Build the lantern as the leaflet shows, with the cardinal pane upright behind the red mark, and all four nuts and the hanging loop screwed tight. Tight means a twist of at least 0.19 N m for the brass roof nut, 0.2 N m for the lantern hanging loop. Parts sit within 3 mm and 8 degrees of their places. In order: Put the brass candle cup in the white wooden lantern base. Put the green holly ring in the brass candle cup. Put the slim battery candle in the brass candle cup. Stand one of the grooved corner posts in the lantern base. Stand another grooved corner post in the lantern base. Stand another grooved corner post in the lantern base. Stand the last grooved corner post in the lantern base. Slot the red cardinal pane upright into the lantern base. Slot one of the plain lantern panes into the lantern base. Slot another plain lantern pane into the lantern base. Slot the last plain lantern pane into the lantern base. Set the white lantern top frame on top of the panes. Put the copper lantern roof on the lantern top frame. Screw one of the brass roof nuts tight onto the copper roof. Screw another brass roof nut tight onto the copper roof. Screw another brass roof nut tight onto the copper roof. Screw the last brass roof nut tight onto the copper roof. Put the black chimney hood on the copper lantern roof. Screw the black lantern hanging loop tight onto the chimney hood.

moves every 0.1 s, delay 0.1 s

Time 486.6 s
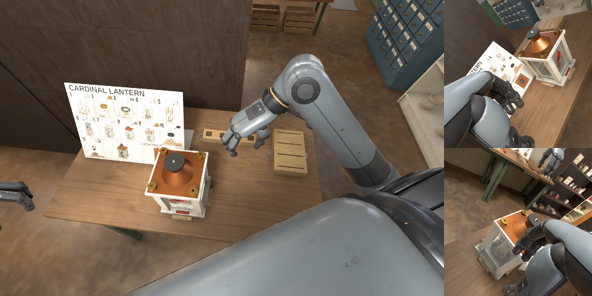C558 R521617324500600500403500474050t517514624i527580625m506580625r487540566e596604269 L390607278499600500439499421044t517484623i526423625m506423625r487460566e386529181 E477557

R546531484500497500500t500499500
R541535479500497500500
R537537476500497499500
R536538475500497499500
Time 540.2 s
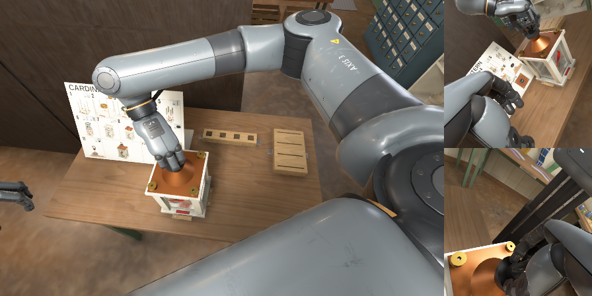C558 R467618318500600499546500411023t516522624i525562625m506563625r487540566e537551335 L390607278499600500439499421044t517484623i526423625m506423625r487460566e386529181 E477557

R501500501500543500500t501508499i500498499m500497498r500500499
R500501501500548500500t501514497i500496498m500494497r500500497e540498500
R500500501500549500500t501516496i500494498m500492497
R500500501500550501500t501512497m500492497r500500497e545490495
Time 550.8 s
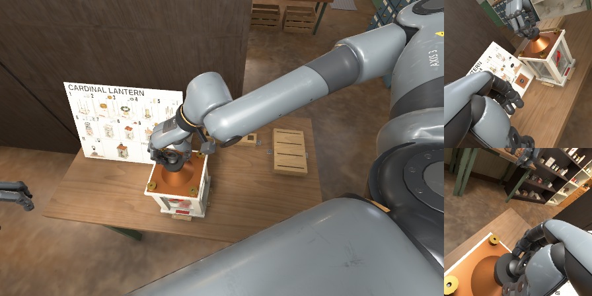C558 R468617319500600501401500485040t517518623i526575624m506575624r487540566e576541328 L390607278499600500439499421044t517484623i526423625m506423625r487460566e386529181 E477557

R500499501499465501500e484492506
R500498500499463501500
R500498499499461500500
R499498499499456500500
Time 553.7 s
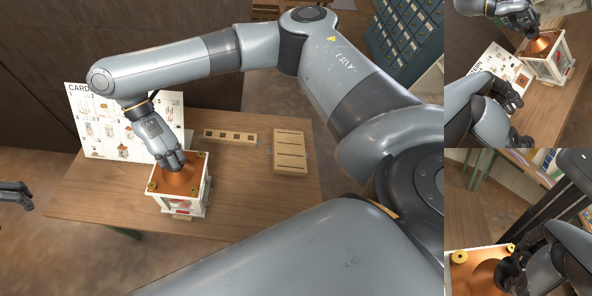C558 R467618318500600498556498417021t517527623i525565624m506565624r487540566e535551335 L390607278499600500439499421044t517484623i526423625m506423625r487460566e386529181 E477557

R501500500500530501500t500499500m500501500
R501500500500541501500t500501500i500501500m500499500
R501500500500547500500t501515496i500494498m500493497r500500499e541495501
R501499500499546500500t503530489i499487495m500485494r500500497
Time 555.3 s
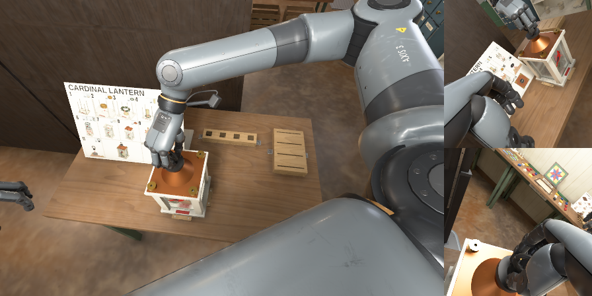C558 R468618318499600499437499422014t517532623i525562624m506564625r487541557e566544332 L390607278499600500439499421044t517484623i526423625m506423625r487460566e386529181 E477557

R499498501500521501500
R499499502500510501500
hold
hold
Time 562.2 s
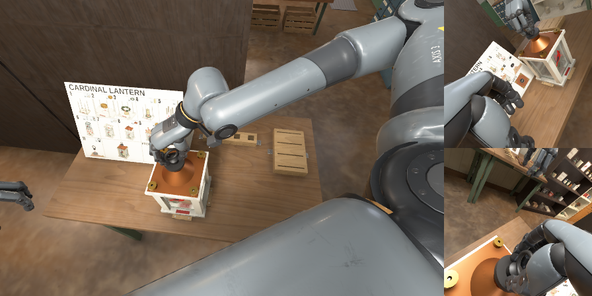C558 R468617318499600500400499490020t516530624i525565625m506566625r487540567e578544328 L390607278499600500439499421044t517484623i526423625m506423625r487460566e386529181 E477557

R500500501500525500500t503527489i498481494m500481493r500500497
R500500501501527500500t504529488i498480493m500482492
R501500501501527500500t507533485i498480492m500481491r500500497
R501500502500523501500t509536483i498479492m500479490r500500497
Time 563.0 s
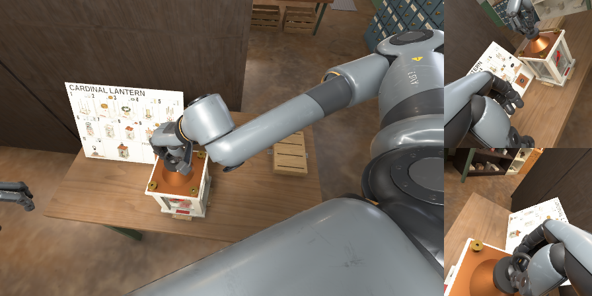C558 R467617318498600501410498544008t513536621i525560624m506562624r487541560e578556328 L390607279499600500439500421044t517484623i526423625m506423625r487460566e386529182 E477557

Rt509525489i499483493m500482491r500501498
R502503502500501500500
R502503502500507500500
R502503502499513500500t509526488i499482492m500481490r500501499
R502503502499518500500t510527488r500501499
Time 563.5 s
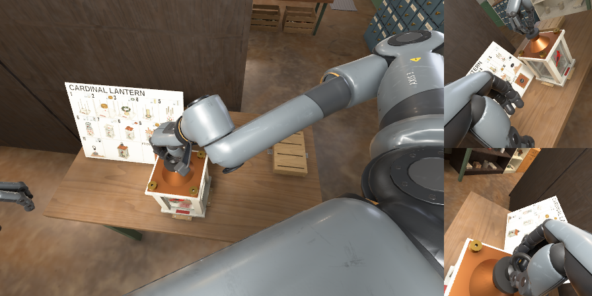C558 R467617318498600502413497550007t514537621i525559624m506562625r487541558e576558328 L390607279499600500439500421044t517484623i526423625m506423625r487460566e386529181 E477557

R503504502500520499500t510527487m500480489
R503504503500520499500
R502504501499517500500e488508504
R502504501499510499500t506528486m500484491r500500499e492503503
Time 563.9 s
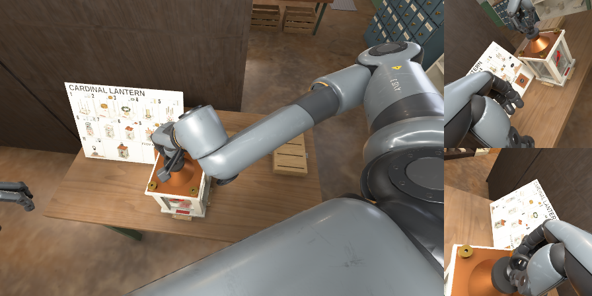C558 R467617319498600502430497572005t515537621i524557624m506560624r487542557e571563329 L390607279499600500439499421044t517484623i526423625m506423625r487460566e386529181 E477557

hold
hold
hold
R502505500499507499500
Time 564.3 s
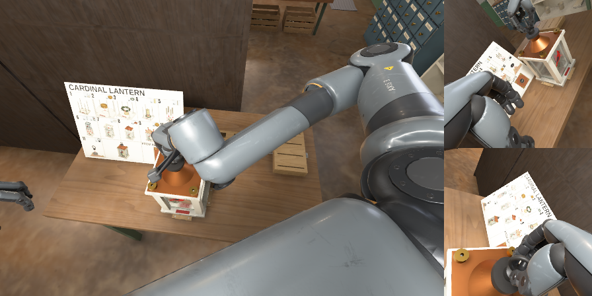C558 R467616319498600502434497575005t514537621i524557624m506560624r486542556e570563330 L390607279499600500439500421044t517484623i526423625m506423625r487460566e386529181 E477557

R502505500499516499500
R502505501499529499500
R503505501499538498500e461523503
R503505501499533498500t510529485m500483491e466519501
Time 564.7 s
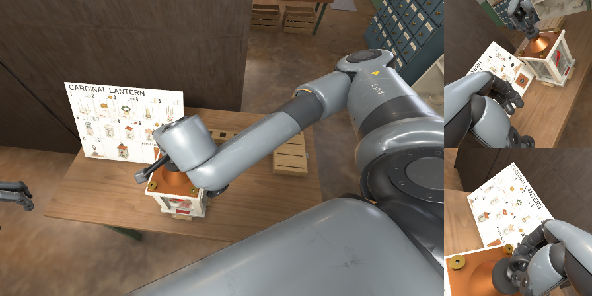C558 R467616319498600502467497594004t510538620i524556623m506561624r486542556e560570331 L390607279499600500439500421044t517484623i526423625m506423625r487460566e387529181 E477557

R504505501499522498500
R505504501499511498500
hold
hold
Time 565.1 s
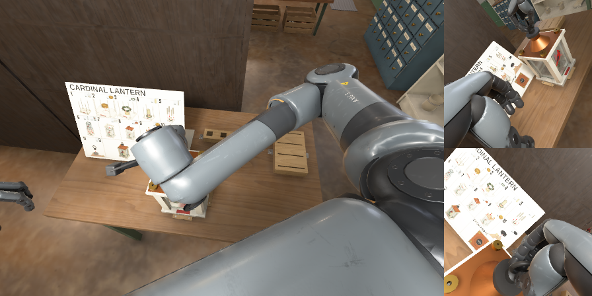C558 R467616319499600502486498599004t507538620i524555623m506561624r486542556e554573331 L390607279499600500439500421044t517484623i526423625m506423625r487460566e387529181 E477557

R505505500499501499500
hold
Rt513528487i499488494
R505507501499500498500t510519493i500495497m500490495r500500502
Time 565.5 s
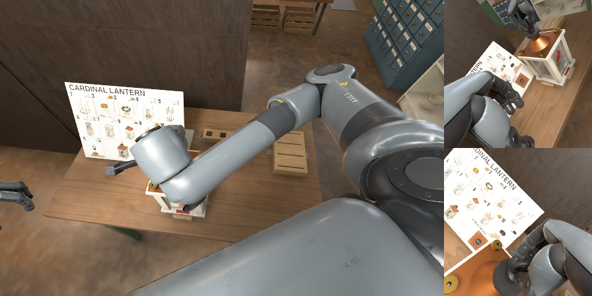C558 R467616319499600502486497599004t507538620i524555623m506561624r486542556e554573330 L390607279499600500439500421044t517484623i526423625m506423625r487460566e387529181 E477557

R506508501498500497500t508499501i501509501m500504499r500498506
R507508501498498497500t506483503i502517502m500513501r500499507
R506507501499494498500t505479503i502519502m500515501r500500507
R503506501499483499500t505476503i502518501r500499505
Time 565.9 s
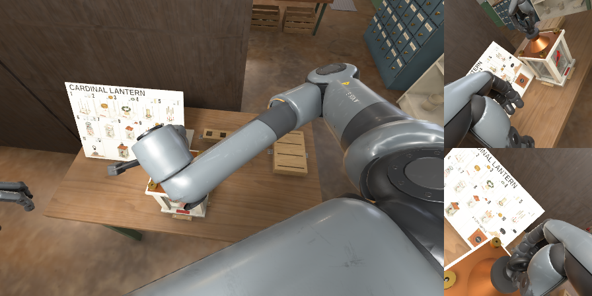C558 R468618319501600501482499598026t513527622i526569624m506571624r487541563e555573331 L390607279499600500439500421044t517484623i526423625m506423625r487460566e386529181 E477557

R500502500500471499500t505487501i501508500m500505500
R500500498500460500500t503497500i500501500r500499502e539474498
R501500498499452500500t501502500m500499500
R502500498499449500500t500503500
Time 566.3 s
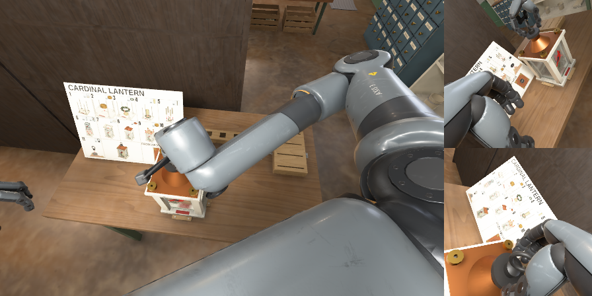C558 R468618319501600502433500574044t517516623i526576625m506576624r487540567e571563329 L390607278499600500439500421044t517484623i526423625m506423625r487460566e387529181 E477557

R501500498499448500500i500499500e533466492
R502500499499450500500
R501500500499452500500i500497499
R500500500499457501500
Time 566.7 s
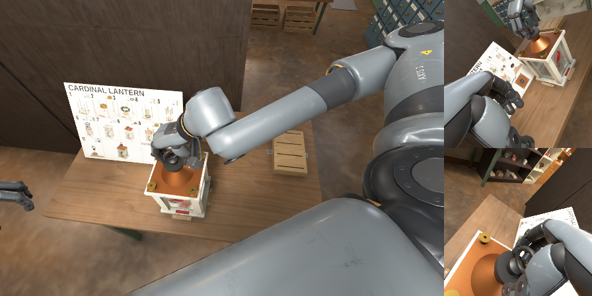C558 R468618318501600502400501509042t517518623i526579625m506574624r487540567e579549327 L390607278499600500439499421044t517484623i526423625m506423625r487460566e386529181 E477557

R501500500499462501500i499494500m500501501
R502500501499464500500
R501500501499464500500i499494500e480492508
R501500500499463500500e482510508
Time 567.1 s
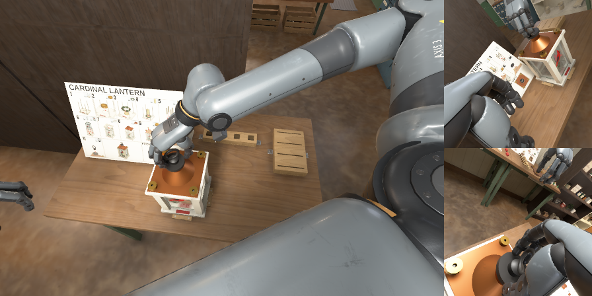C558 R468618319499600502410500456041t517518623i526577625m506574624r487540567e573540330 L390607279499600500439499421044t517484623i526423625m506423625r487460566e386529181 E477557

R501500499499460500500m500502501
R501500499499454500500i499494499
R501500500499450499500i499493499
R500500500499448499500i500497499m500501500e456512510
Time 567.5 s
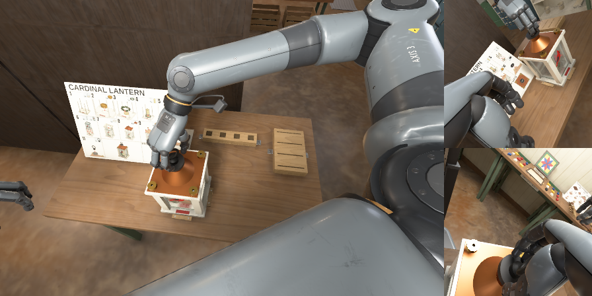C558 R469618319498600501456500410039t517518623i526572624m506575625r487540567e561547334 L390607278499600500439499421044t517484623i526423625m506423625r487460566e386529181 E477557

R499500499500448500500i500502500
R499500499500448500500i500504500e453506503
R499500499500450499500e455499501 Le499498502
R500501499500457499500e462494499
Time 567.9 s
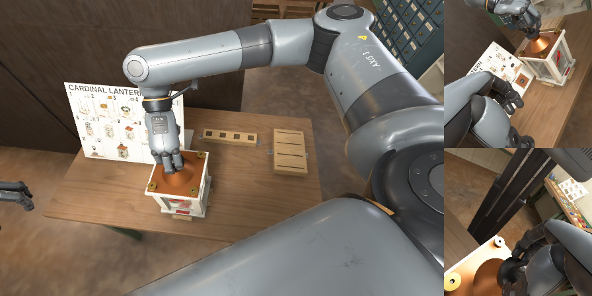C558 R469618319498600499537499407040t517518623i526574624m506575624r487540567e543550335 L390607279499600500439499421044t517484623i526423625m506423625r487460566e386529181 E477557

R500502499500467499500
R501502500500480500500
R502502500500491500500m500501500
hold
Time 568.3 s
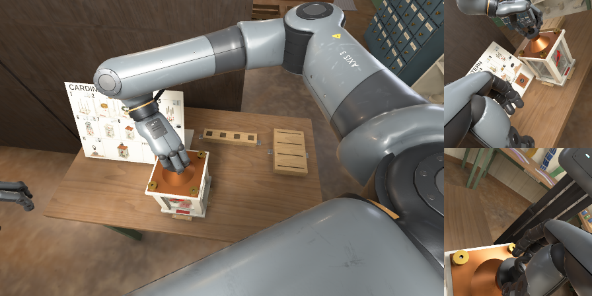C558 R468619319498600498559499419041t517518623i526575624m506576625r487540567e535549335 L390607279499600500439500421044t517484623i526423625m506423625r487460566e386529181 E477557

R501500500500499500500m500499500
Rt499501500
hold
R500500500500500500500t499504500i500497500m500497500
R499498500500500499500t500505500i500496500m500495500
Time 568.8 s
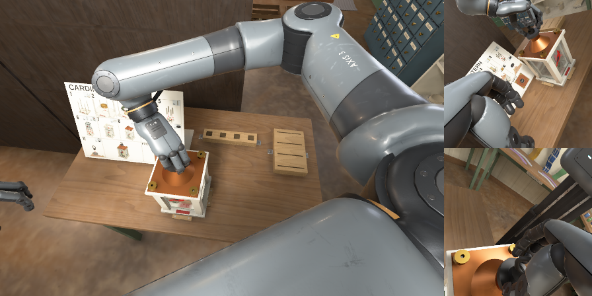C558 R468619319499600498560499420039t517519623i526574624m506574625r487540567e535549335 L390607278499600500439499421044t517484623i526423625m506423625r487460566e386529181 E477557

R497496499m500495500
Rt500504500i500496500m500500499
Rt500503500
Rt500503500i500497500m500502500
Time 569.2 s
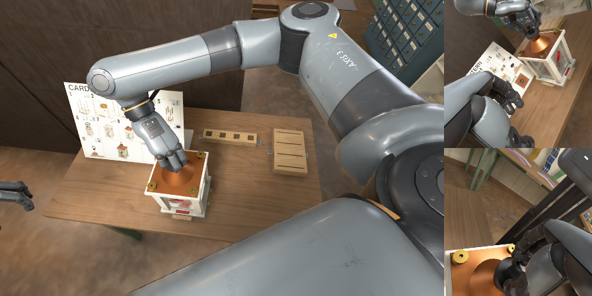C558 R467617318500600498560499420030t517524623i526569624m506572624r487540567e534549335 L390607278499600500439499421044t517484623i526423625m506423625r487460566e386529181 E477557

R501500500500501500500t500503500i500497500
R501500500500503500500t500504500i500497500m500501500
R500500500500506500500i500497500m500501500
R500500500500512500500t500499500i500497500
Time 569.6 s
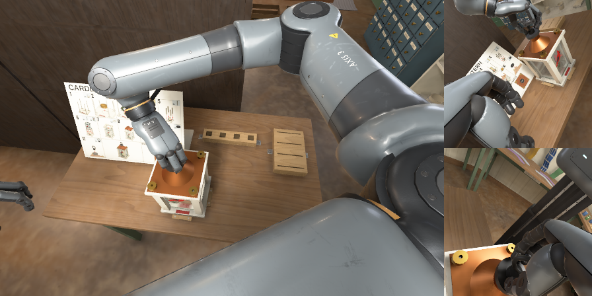C558 R467618318500600498556499417027t517527624i525566624m506573624r487540567e534549335 L390607278499600500439499421044t517484623i526423625m506423625r487460566e386529181 E477557

R501500499500521500500i500497500e515498502
R501500499500533500500i500497500
R501499500500542500500i500497500e534495502
R501499500499547500500i500497500
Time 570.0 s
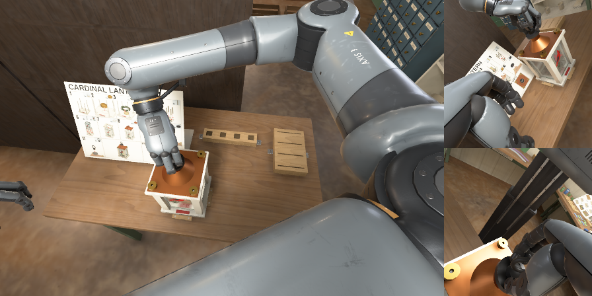C558 R468617318500600499514499401027t517525623i525563624m506574624r487540567e544548336 L390607278499600500439500421044t517484623i526423625m506423625r487460566e387529181 E477557

R501500500499544500500t500501500i500500501
R500500500500532501500t502517496i499493498m500492498r500500498
R499499500500519501500t503531489i499486495m500485495r500500497e516494499
Rt505537483i499481492m500481493
